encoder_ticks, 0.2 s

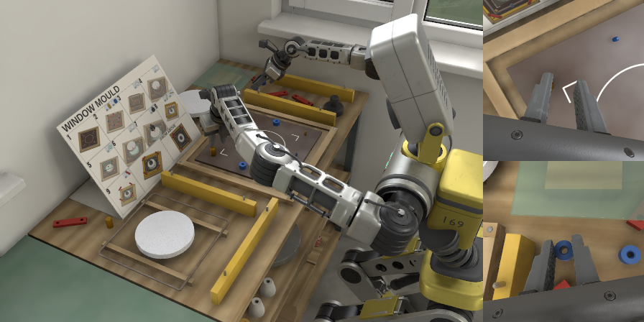R joints 96 48 -100 52 -73 49 -17, 679 -398 821, 62 18 -76, 28 -96 0, 20. L joints 102 0 -99 44 -78 73 6, 621 -20 847, 27 -20 -94, -61 -80 -1, 26. Torso joints 218. Base. Camera -17 1005 1773, 37 -67 -64, -89 -46 -2
3138,2600,908,2644,1222,2603,1855,20,3204,2052,922,2553,1159,2878,2120,26,218,0,0,2048

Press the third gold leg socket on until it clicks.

3195,2597,909,2686,1202,2651,1895,0,3231,2101,929,2572,1159,2890,2120,26,218,0,0,2048
